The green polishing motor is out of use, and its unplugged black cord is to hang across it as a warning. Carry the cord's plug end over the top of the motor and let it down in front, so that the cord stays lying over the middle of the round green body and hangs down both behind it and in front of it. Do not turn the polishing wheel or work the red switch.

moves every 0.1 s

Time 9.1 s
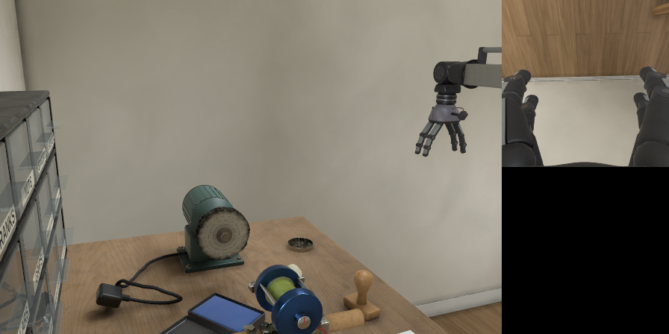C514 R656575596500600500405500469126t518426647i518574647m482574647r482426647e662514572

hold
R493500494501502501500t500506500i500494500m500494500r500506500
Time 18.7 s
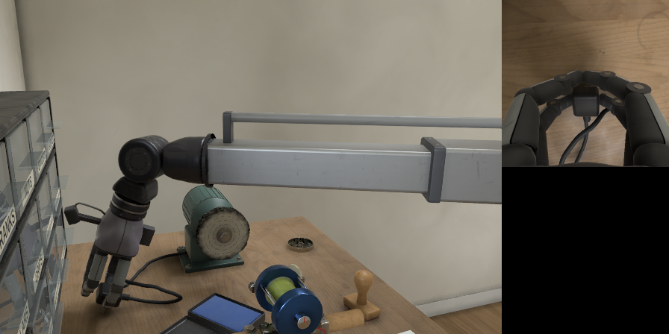C514 R436596412462592497473492596000t518492641i518503639m482523646r482477646e486539410

R510484504503492517500t500485505i500520507m500498500r500502500
R510481504504491518500t500492503i500512504m500492498r500508498
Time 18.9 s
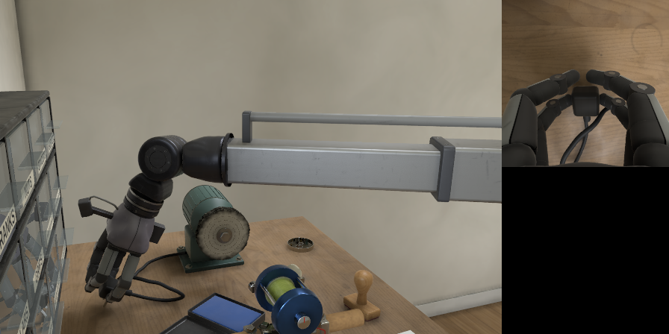C514 R438593412452588495469488594006t518486643i518509641m482524646r482477646e494539411

R508481506505490517500t500505498i500494497m500480493r500520493
R508480507506489517500t500520491i500473487m500465484r500534484
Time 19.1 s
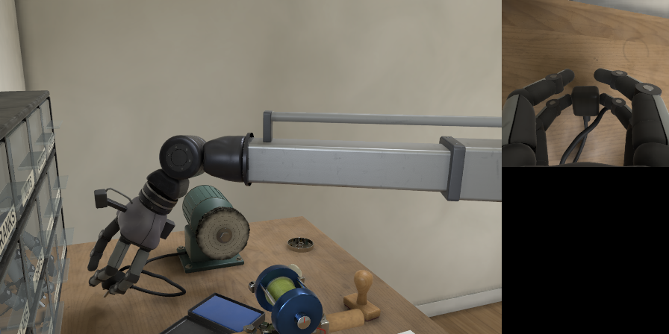C514 R440588413440580494463479591019t518482644i518517644m482524646r482476646e501539412

R506480508507489515500t500528484i500463476m500453471r500546471
R505481509509489514500t500519490i500474484m500456474r500544474
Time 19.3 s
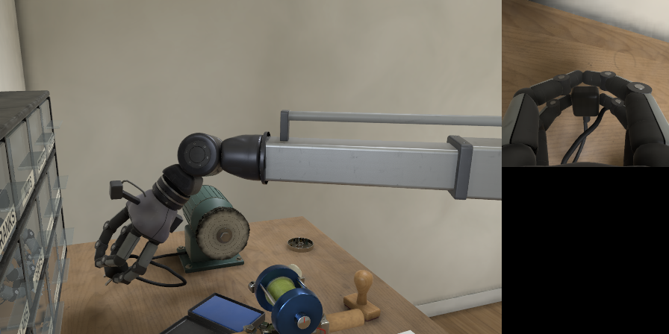C514 R441584415432573493459470586000t518492640i518502638m482523646r482477645e507539415

R504482510511489513500t500509495i500487493m500462479r500538480
R504483511511490512500t500503499i500496499m500470487r500530488
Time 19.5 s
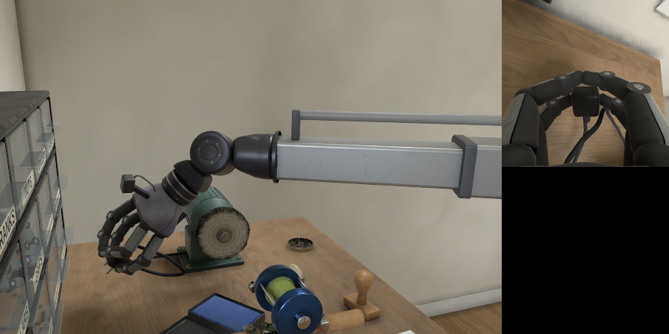C514 R442580417426567493456460580000t518492640i518502638m482523646r482477645e512539416

R503487509508493509500t500496501i500505503m500479492r500521493
R501494504504496504500t500490504i500513506m500489497r500511498
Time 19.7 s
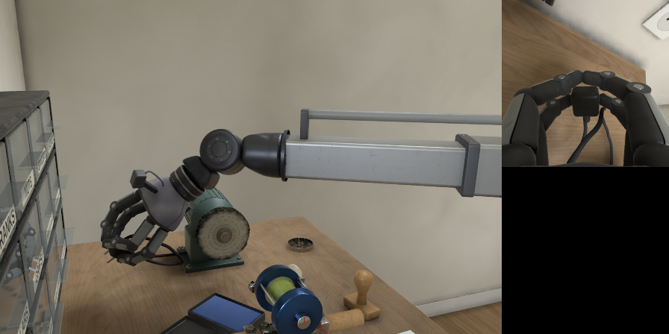C514 R442577419422562492455451575000t518491641i518504639m482523646r482477646e515539418

R500498500t500485505i500521507m500498499r500502500
Rt500492503i500511504m500491498r500510498
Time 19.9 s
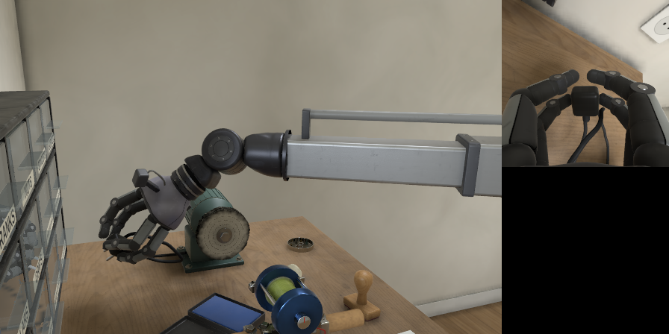C514 R442576419421561492454450574015t518483644i518513643m482523646r482476647e515539419

Rt500507497i500491496m500478492r500523491
Rt500522490i500471484m500464482r500537481
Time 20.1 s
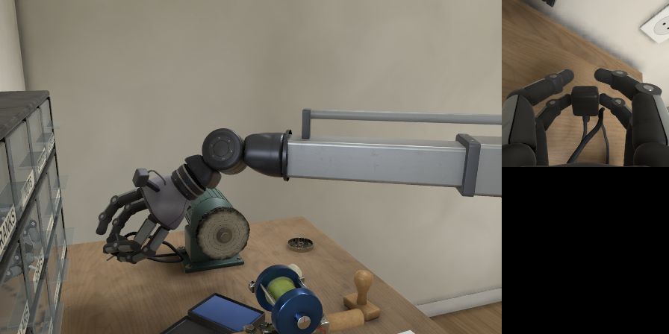C514 R442576419421561492454450574019t518481644i518516644m482523646r482476646e515539419

Rt500529484i500462475m500453471r500548470
Rt500517491i500476485m500456474r500544474
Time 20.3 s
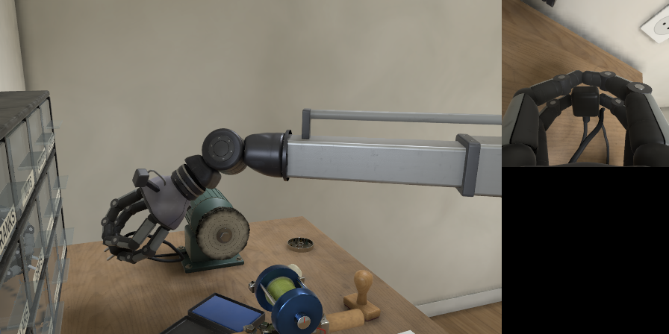C514 R442576419421561492454450574000t518492640i518502637m482523646r482477645e515539419

R500498501502499501500t500509495i500488494m500462480r500538480
R501493506507496505500t500502499i500496499m500470487r500530487
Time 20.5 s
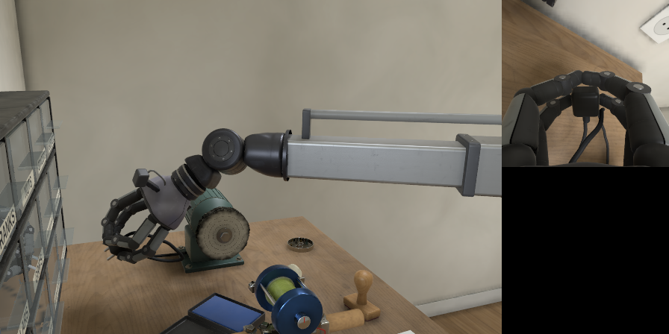C514 R442576419421561492454450574000t518492640i518502637m482523646r482477645e515539419

R502488511511492508500t500496501i500505502m500479492r500521492
R503485514514491510500t500490504i500514506m500489497r500511497
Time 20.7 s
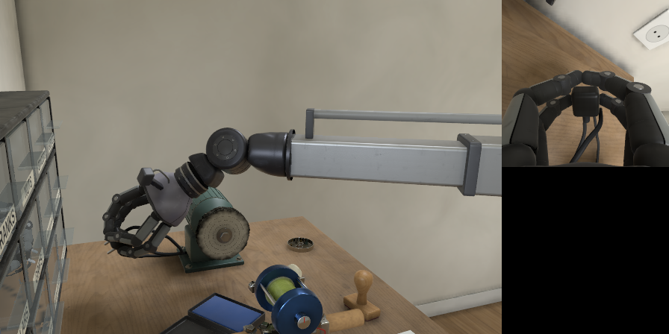C514 R442574421418557492453442566000t518491640i518503638m482523646r482477646e517539420

R502485515515491510500t500485505i500521508m500498500r500502500
R503485516516491510500t500492503i500511505m500492498r500509498
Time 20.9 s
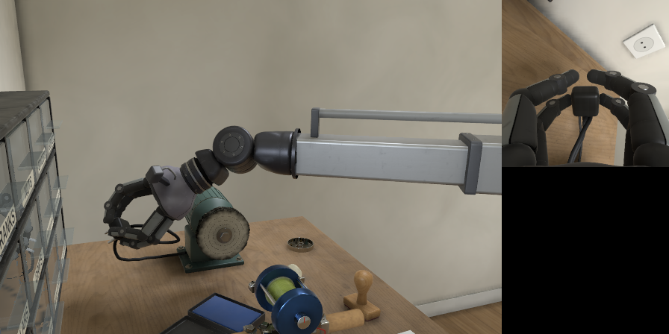C514 R443571424415552493454432557015t518483644i518514643m482523646r482476646e520539423

R503486517517492509500t500508497i500490495m500477491r500524491
R503486517517493509500t500524489i500468482m500461480r500540480
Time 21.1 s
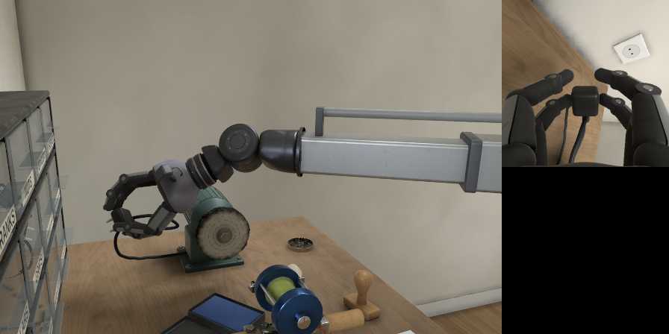C514 R443568428412547493456423545019t518481644i518516644m482523646r482476646e522539425

R502486518517494509500t500529483i500461473m500452469r500549469
R503485521518494509500t500518490i500476485m500455472r500546472
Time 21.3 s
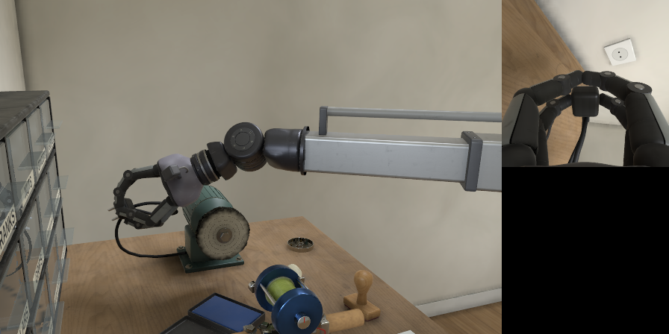C514 R444565432409542495459415533000t518492639i518502637m482522646r482477646e524539428

R504486521518495508500t500509495i500488494m500462479r500539479
R505486523518497508500t500502499i500497500m500470487r500531487
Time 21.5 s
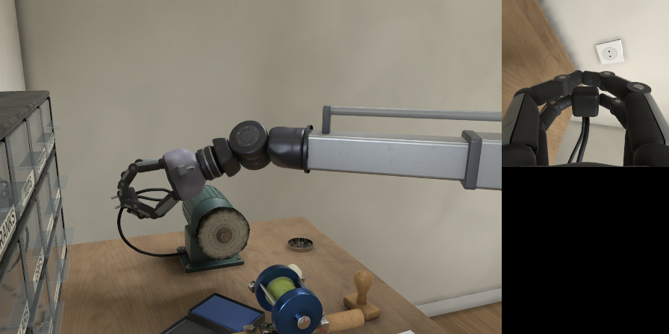C514 R445562436407537496463409520000t518492640i518502637m482522646r482477646e526539431

R505485525519498508500t500496502i500505503m500479492r500522492
R507484527519499508500t500490504i500514506m500489497r500512497
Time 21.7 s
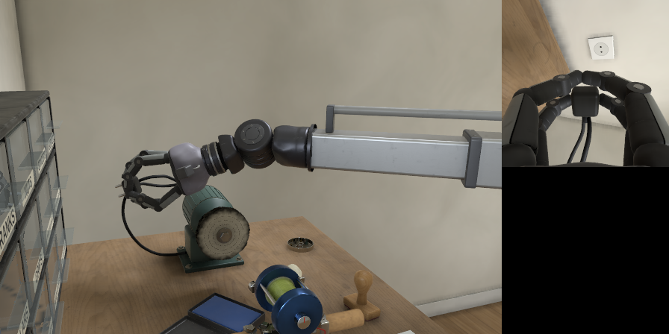C514 R446558441405532499468406508000t518491641i518503638m482522646r482477646e528539434

R508484528519500508500t500485505i500521507m500499499r500502499
R510484530519501507500t500492503i500512505m500492498r500509498
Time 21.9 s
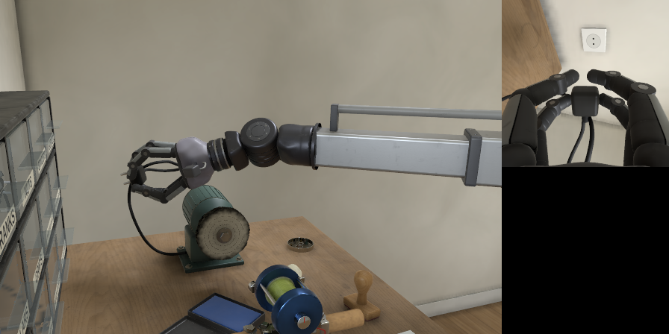C514 R447555447404526503473404495015t518483644i518514643m482523646r482475646e530539437

R511484532520502507500t500507497i500492496m500479492r500522492
R513484532520502506500t500523490i500470484m500464482r500538481
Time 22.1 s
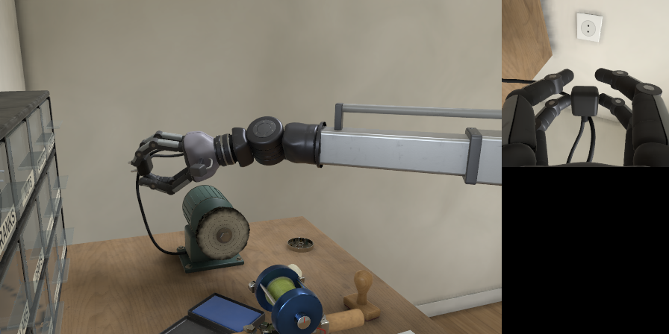C514 R449553452403522506477404485024t518479645i518519645m482523646r482475646e533539441

R515485531520502505500t500529483i500460473m500453470r500549469
R517487530520503504500t500519489i500473483m500455472r500548471
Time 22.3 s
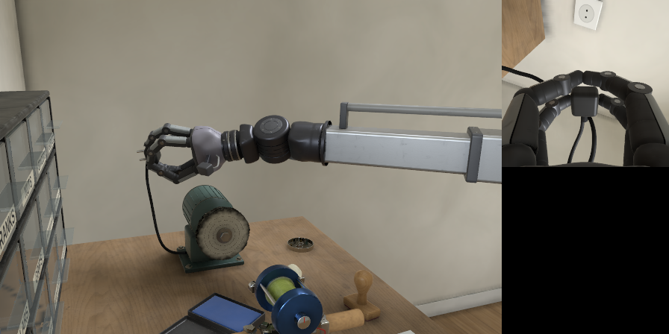C514 R452549461402516512481407469000t518493640i518503637m482521645r482476646e536539444

R519489528520503503500t500510494i500486492m500461478r500542478
R520491524520502501500t500504498i500494498m500469485r500534485
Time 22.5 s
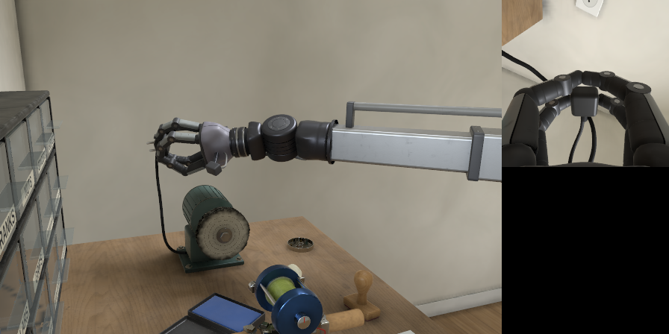C514 R455547465402513515482410459000t518492640i518502637m482521645r482476645e540539447

R522493522521502500500t500498501i500503502m500478491r500525491
R523495520521501498500t500491503i500512505m500488496r500516496
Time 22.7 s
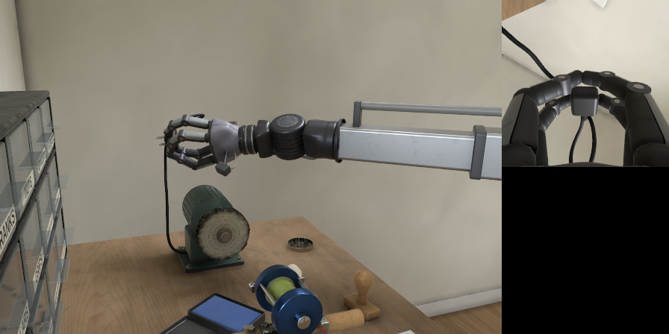C514 R460545470402511518482417448000t518491640i518503638m482521645r482476646e544539450

R523497517521501497500t500485505i500520507m500498499r500505499
R525500516521500495500t500491503i500513505m500493498r500510497
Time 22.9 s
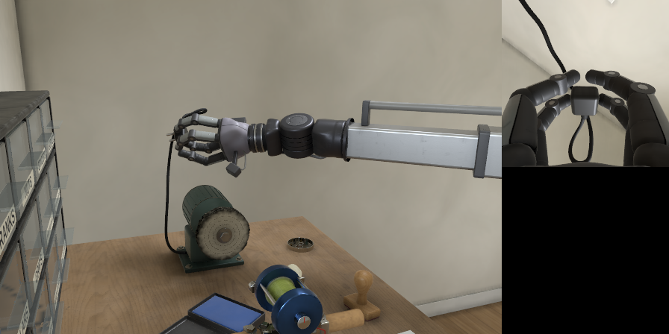C514 R466545475403509520479429433012t518484643i518512642m482523646r482475646e548539452

R525503513520499494500t500506498i500493497m500479492r500524491
R526505511519499493500t500523489i500470484m500462481r500540480
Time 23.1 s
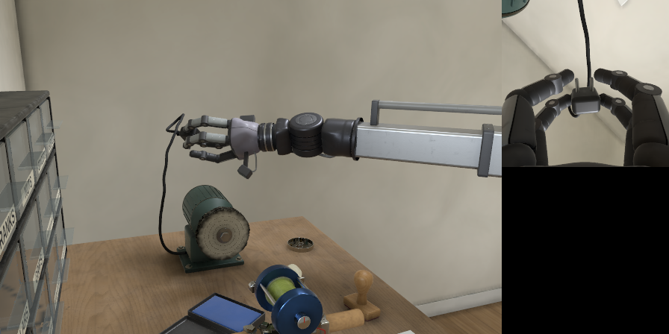C514 R470545477403510521477437426023t518479644i518518644m482523646r482475646e553539454

R527508511518498492500t500529484i500461474m500452470r500549470
R528511509517497490500t500519489i500473482m500453471r500548471
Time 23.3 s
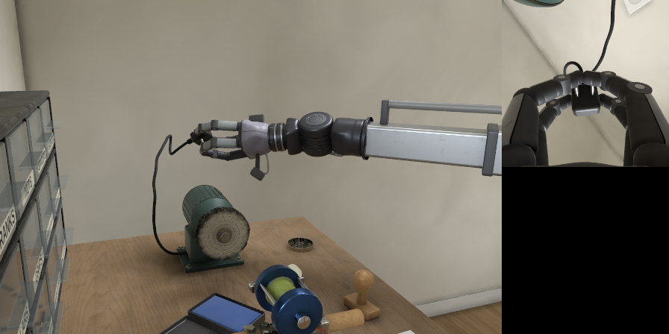C514 R477547480403513522475452416000t518493639i518503637m482522645r482477645e558539455

R529515509516496489500t500510495i500485492m500460478r500540478
R530519508515495487500t500505499i500493498m500468486r500532486
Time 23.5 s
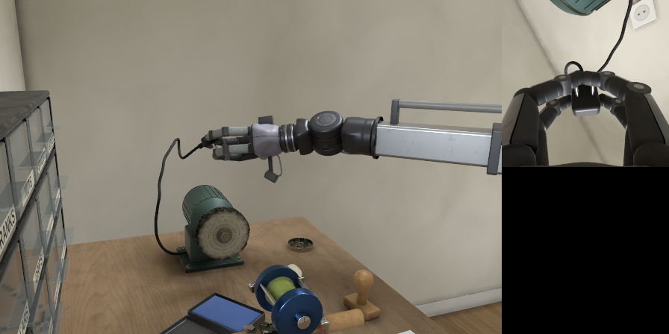C514 R483550482404518521474464410000t518493639i518503637m482522645r482477645e564539457

R530523507512494486500t500503500i500495499m500472488r500529488
R531527507509494484500r500528488
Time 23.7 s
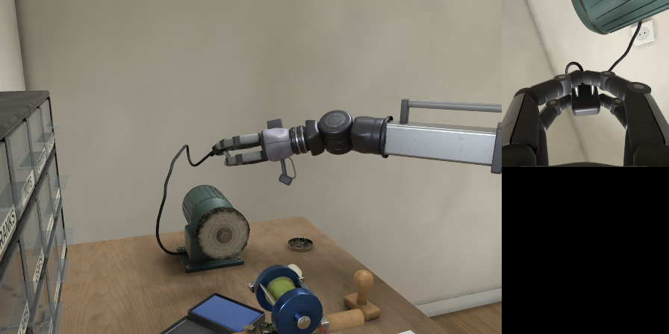C514 R487553483405524519475473407000t518492640i518503639m482522646r482477646e569539459

R530530506507493483500t500503500i500496499m500474490r500526490
R528533504504492482500t500501500i500499500m500477491r500524491
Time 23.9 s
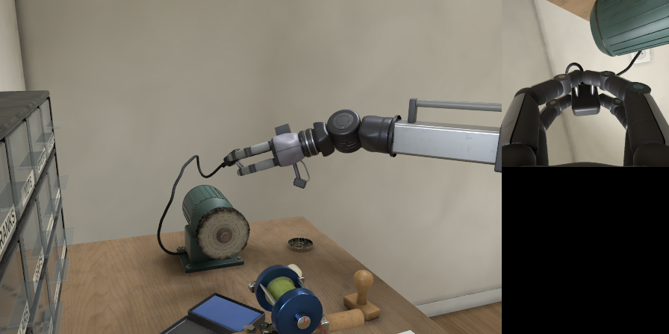C514 R495561485408536516477483404000t518491641i518503639m482523646r482477646e573539462

R526534503501492481500t500499500i500501501m500480493r500521493
R522533501499492481500t500497501i500504502m500484495r500517495
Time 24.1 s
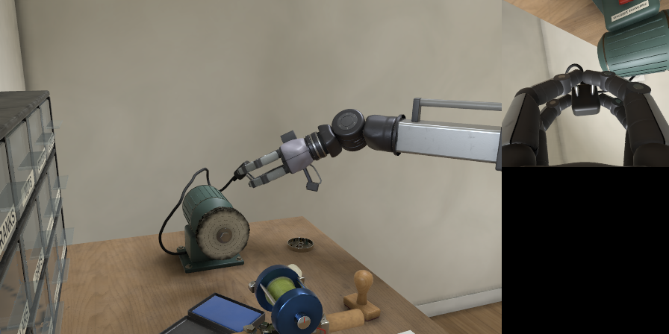C514 R500566485411545512480487403000t518491642i518504640m482523646r482477646e576539465

R519532499497492481500t500495502i500507503m500487496r500514496
R516531497497493481500i500508503m500488496r500513496
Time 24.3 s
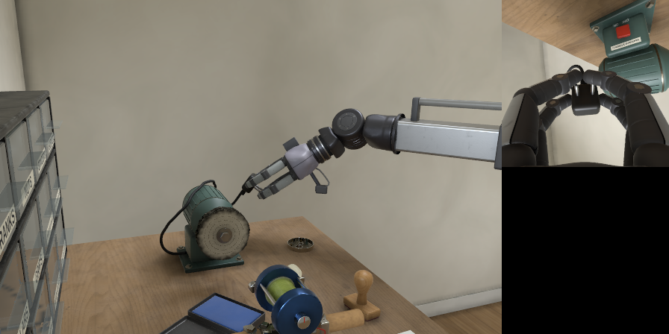C514 R505575485419559505485488402002t518488643i518506641m482523646r482476646e576539468

R512529495497493481500t500497501i500506502
R508528492497493481500t500501499i500500499m500485495r500516495
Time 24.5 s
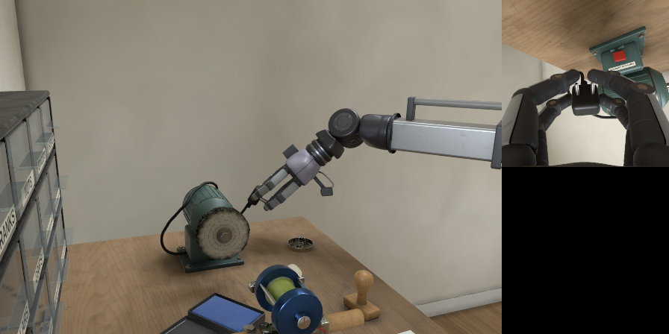C514 R508581484428569500488488401009t518486644i518511643m482523646r482476646e574539470

R504526490497493480500t500504498i500495497m500481493r500519493
R499525488498494480500t500506497i500491495m500478492r500522491
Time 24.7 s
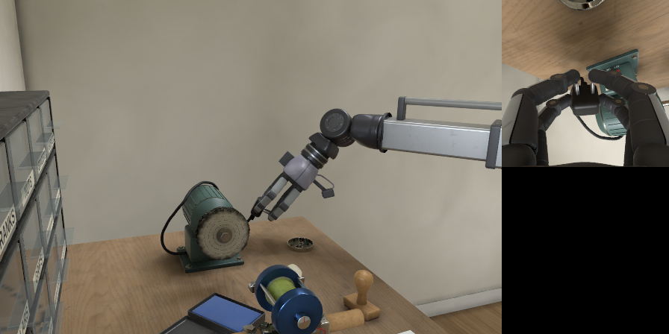C514 R510586482435576496491487401009t518486643i518511643m482523646r482476646e569539471

R496522489500495480500t500501500i500497499m500483495r500517494
R494520491502495479500r500518494
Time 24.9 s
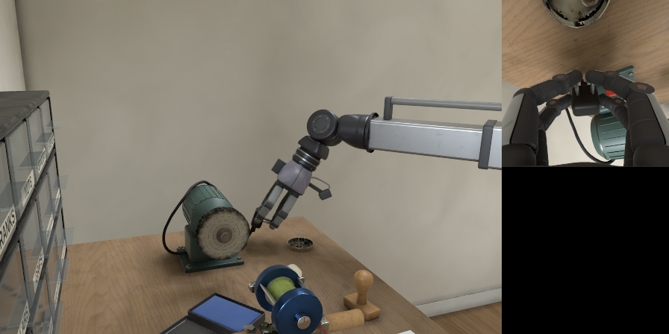C514 R509592479450586493493488401002t519490642i518507640m482523645r482476646e561539470

R494518494503496480500m500484495r500517495
R493515498504497481500t500501500i500499500m500481494r500519494
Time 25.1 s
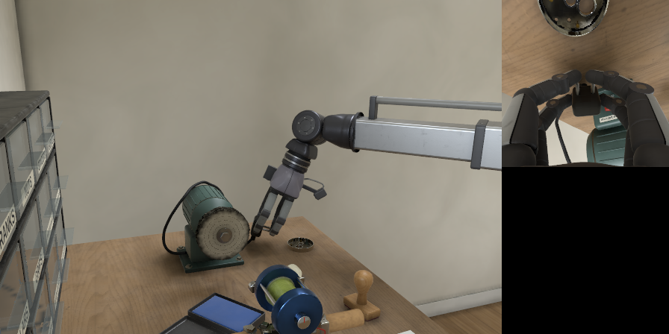C514 R509595477463593493495490401004t519488643i518508641m482524646r482477645e553539469

R492512500504498484500t500502499i500497499m500479494r500519494
R495506500502499490500t500503498i500495498m500478492r500521492
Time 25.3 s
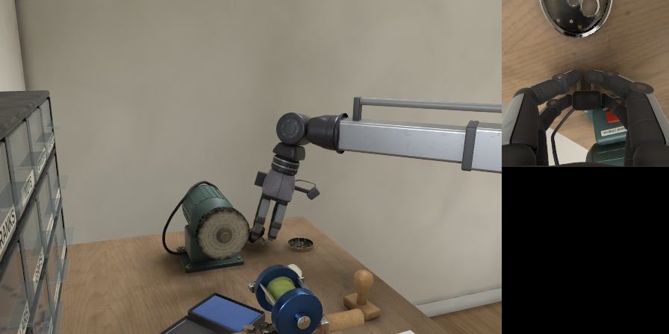C514 R508598478474596495496494400002t519489643i518507641m482524646r482477646e546539468

Rt500501499i500498499m500479493r500520493
Rt500499500i500501500m500481493r500518494
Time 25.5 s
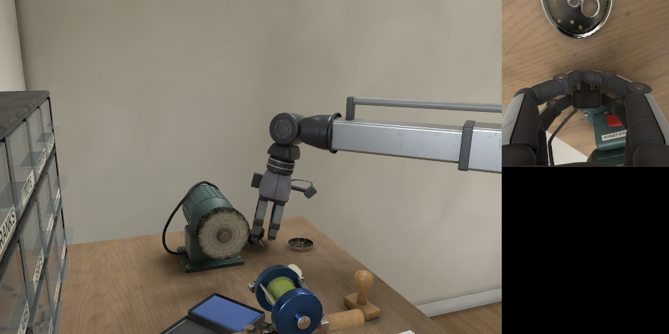C514 R508598478477597496495495400000t519490642i518505640m482524646r482477645e543539468

Ri500502501m500482494
R499500500500500502500
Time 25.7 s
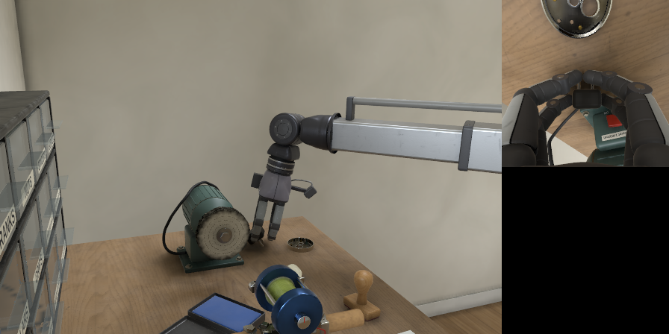C514 R508599477477597496495495400000t519490642i518506640m482524646r482477645e544539468

R502496500499500508500i500501500m500480493r500519494
R505491501498500515500t500501500i500499499
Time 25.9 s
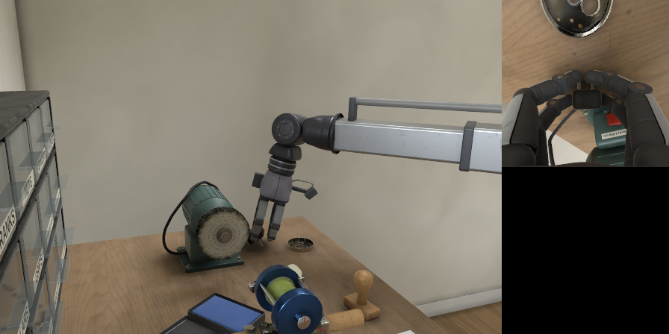C514 R508598478473596496496494400001t519489642i518507641m482524646r482477646e546539468

R508486501497500518500
R508484501497500519500r500520493
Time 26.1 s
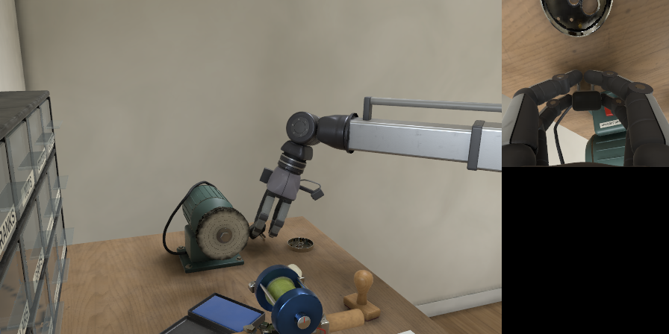C514 R509596478464593494496492400001t519490642i518506640m482524646r482477646e554539469

R508482500498500519500m500480493
R508479501498500519500r500519493
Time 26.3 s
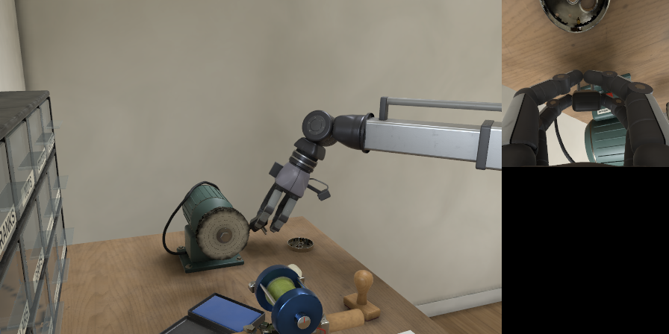C514 R510591478449586492498490401000t519490642i518506640m482524646r482477646e563539469

R509477501498500519500t500499501i500501501m500481494r500518494
R509475502497500519500m500482494
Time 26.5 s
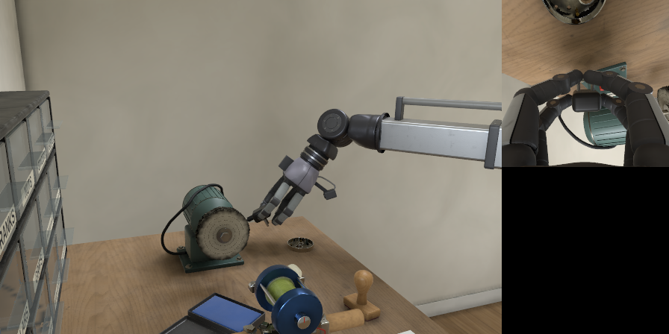C514 R511588478440580491499488401000t519490642i518506640m482524646r482477646e571539469

R510473502497500519500t500499500i500502501
R510470501498500520500t500499500m500483495r500517495
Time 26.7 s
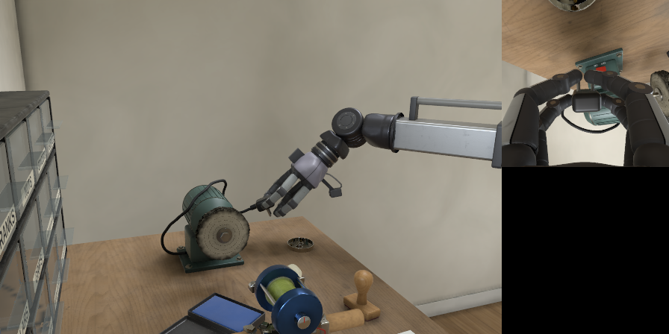C514 R513581478428568490501486401002t519489643i518507641m482524646r482477646e578539470

R511469501498500519500t500498500i500503501m500484495r500515495
R512467502498500519500i500501501m500483495r500516495
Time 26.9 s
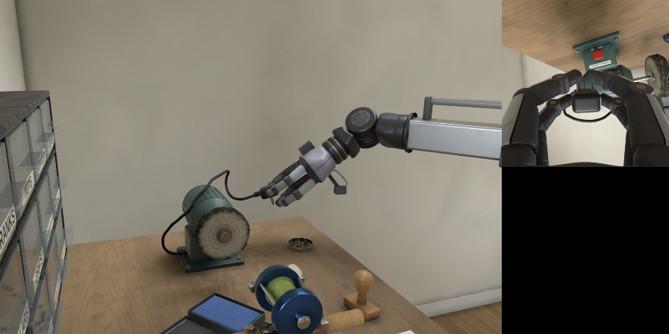C514 R515574478419558489503485401003t519488643i518508641m482524646r482477646e585539470

R513467503498499519500t500501500i500499500m500481494r500519494
R513473502499499515500t500503499i500496498m500479493r500521493
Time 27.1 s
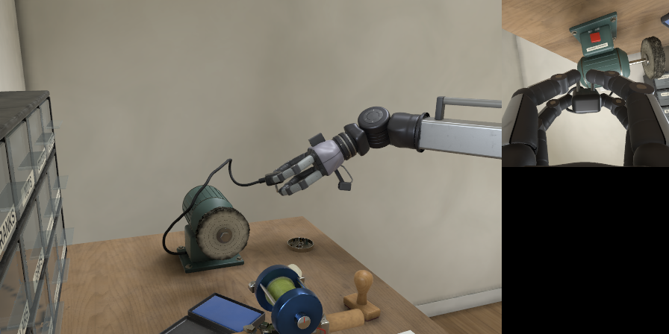C514 R517569479414549488504484401005t519488643i518509642m482524646r482477646e591539471

R508496501501499502500t500504498i500494497m500477491r500523491
R501520500502498489500i500496498m500478492r500522492
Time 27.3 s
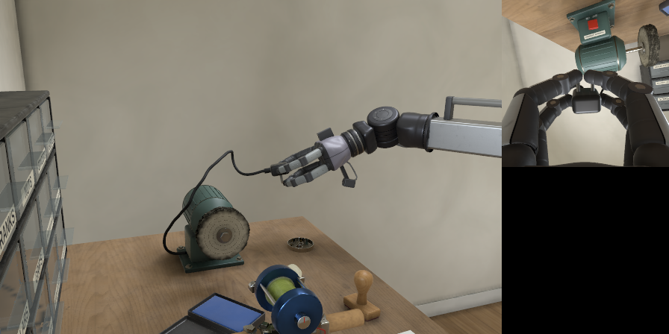C514 R520565479411543487507485401000t519490642i518505640m482523646r482477646e594539471

R495531499503498483500t500501500i500499500m500480493r500520493
R495532499503499481500t500499501i500501501r500519493
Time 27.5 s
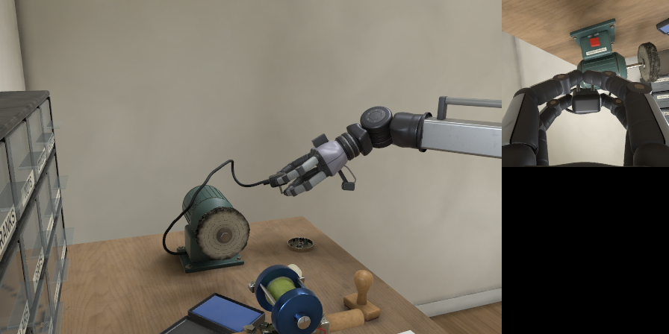C514 R519572479417553487507486401000t519491641i518505640m482523646r482477646e590539471

R495531498503499481500i500502501m500481494
R493530498503499481500t500498501i500502501m500482494r500518494
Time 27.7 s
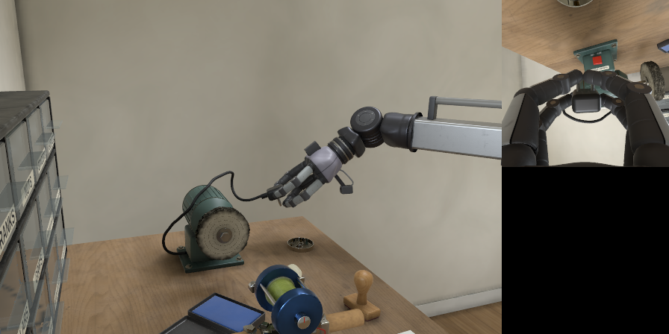C514 R518578479424564488505487401000t519490642i518505641m482523646r482477646e585539471

R492529498503499480500t500498501i500503501m500484495r500516495
R491526497503499480500t500497501i500504501m500485495r500515495
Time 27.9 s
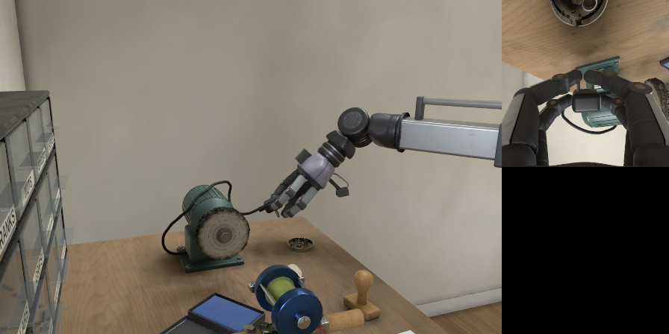C514 R517585478434574488504489401002t519489643i518507641m482524646r482477646e578539471

R489524497503500481500
R488521496503500481500t500499500
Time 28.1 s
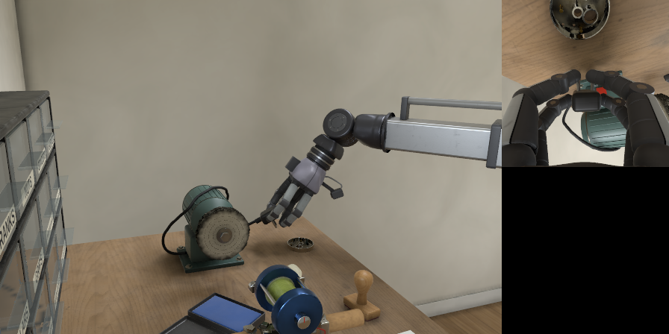C514 R515590478445583490503490401006t519487643i518509642m482524646r482477646e570539470

R486519495503500481500t500502499i500497499m500481494r500518494
R485517494504500481500t500504498i500494497m500479492r500521492
